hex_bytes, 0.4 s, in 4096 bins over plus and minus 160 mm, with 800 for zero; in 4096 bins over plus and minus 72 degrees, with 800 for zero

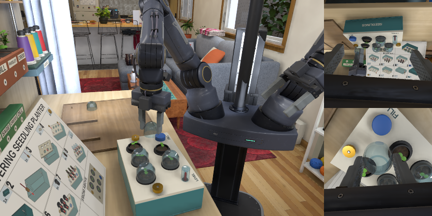R -28 355 641, 0 100 0, 90 1 -43, 48. L 319 241 586, -68 74 -6, 8 0 -100, 110. Base. Camera 1364, 1 41 91, 100 -2 0

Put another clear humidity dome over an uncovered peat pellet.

7709F18357FA8007E09588038047FF800800800000800800800
